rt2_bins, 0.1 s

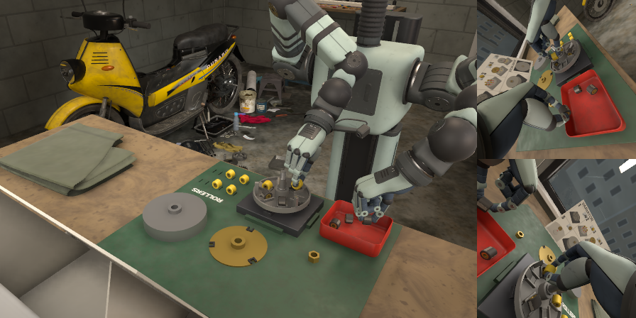R 510 40 97, 26 -8 -96, 96 0 27, 3, tips 13 28 104, 13 50 105, 6 37 53, -9 36 47. L 519 191 79, -1 0 -100, -42 91 0, 4, tips 13 -28 104, 13 -50 105, 6 -38 52, -9 -36 47. Base. Camera 1122 312 519, -72 -49 -49, -57 82 1

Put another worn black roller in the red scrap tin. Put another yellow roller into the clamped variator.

0 128 128 122 127 123 130 255 128 128 128 128 128 128 128 128 128 128 128 128 128 128 123 128 128 128 255 128 128 128 128 128 128 128 128 128 128 128 128 128 128 128
